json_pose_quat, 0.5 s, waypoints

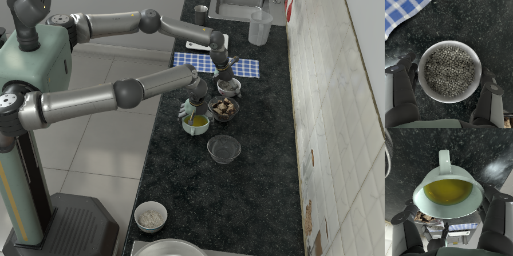R 614 180 84, 1 30 -95, -100 8 1, 110, tips 0 -65 145, 23 58 147, 0 62 147, -23 59 147. L 740 482 37, 27 25 -93, 70 -71 1, 126, tips 0 74 145, 23 -72 147, 0 -72 147, -23 -72 147. Camera 668 -1176 1345, -3 72 -69, 99 11 6
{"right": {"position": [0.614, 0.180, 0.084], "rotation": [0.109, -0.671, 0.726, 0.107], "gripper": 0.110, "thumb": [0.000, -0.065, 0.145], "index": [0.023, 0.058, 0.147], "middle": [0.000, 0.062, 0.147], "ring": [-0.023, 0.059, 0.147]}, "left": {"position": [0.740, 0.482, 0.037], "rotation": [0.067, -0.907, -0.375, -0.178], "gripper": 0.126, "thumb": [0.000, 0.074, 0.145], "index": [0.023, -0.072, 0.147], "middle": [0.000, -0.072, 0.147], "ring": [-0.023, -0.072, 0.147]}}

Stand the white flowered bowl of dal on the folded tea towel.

{"right": {"position": [0.621, 0.188, 0.052], "rotation": [0.112, -0.670, 0.726, 0.105], "gripper": 0.095, "thumb": [0.000, -0.046, 0.149], "index": [0.023, 0.045, 0.148], "middle": [0.000, 0.047, 0.149], "ring": [-0.023, 0.045, 0.148]}, "left": {"position": [0.739, 0.481, 0.038], "thumb": [0.000, 0.075, 0.145], "index": [0.023, -0.072, 0.146], "middle": [0.000, -0.072, 0.146]}}
